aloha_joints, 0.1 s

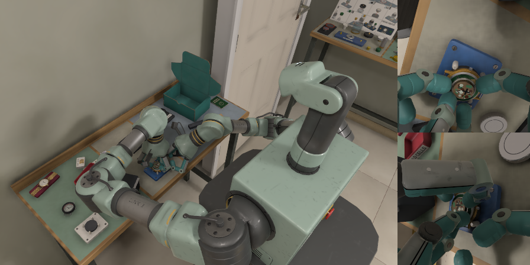R joints 38 29 -55 120 -157 73 -11, 467 20 40, 38 66 -64, -32 -56 -76, 9, tips 0 0 147, 17 9 109, -17 9 108. L joints 72 18 -81 96 112 -117 -5, 481 40 30, 0 0 -100, 50 86 0, 31, tips 0 23 133, 20 -12 133, -20 -12 133. Torso joints 387. Base. Camera -68 442 918, 46 -52 -72, -71 -70 5
[1.251, 0.313, -1.409, 1.671, 1.957, -2.042, -0.093, 0.22, 0.000, 0.023, 0.133, 0.020, -0.012, 0.133, -0.020, -0.012, 0.133, 0.656, 0.514, -0.969, 2.097, -2.745, 1.279, -0.198, 0.07, 0.000, 0.000, 0.147, 0.017, 0.009, 0.109, -0.017, 0.009, 0.108, 0.387, 0.000, 0.000, 0.000]

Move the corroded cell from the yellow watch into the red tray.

[1.251, 0.313, -1.409, 1.672, 1.958, -2.042, -0.093, 0.18, 0.000, 0.018, 0.133, 0.016, -0.010, 0.133, -0.016, -0.010, 0.133, 0.656, 0.514, -0.968, 2.097, -2.745, 1.279, -0.198, 0.07, 0.000, 0.000, 0.147, 0.017, 0.009, 0.108, -0.017, 0.009, 0.108, 0.387, 0.000, 0.000, 0.000]
